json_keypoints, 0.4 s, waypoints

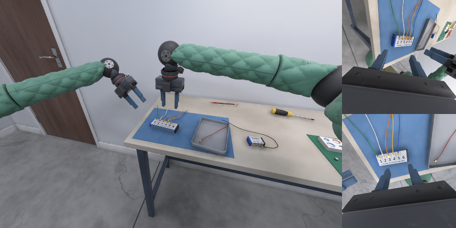R 676 174 137, 0 0 -100, -7 -100 0, 48. L 691 334 115, -8 -67 -74, -9 -73 68, 60. Camera 148 28 432, 82 22 -53, 26 -97 0
{"right": {"points": [676.5, 174.1, 257.0, 678.5, 208.0, 137.1, 673.7, 140.5, 137.0]}, "left": {"points": [700.3, 414.2, 203.5, 687.1, 304.5, 142.1, 694.6, 362.6, 88.2]}}

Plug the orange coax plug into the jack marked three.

{"right": {"points": [675.0, 168.9, 266.8, 677.2, 210.5, 146.7, 671.2, 127.0, 146.8]}, "left": {"points": [701.9, 421.7, 213.9, 688.4, 312.0, 152.4, 695.9, 370.2, 98.6]}}
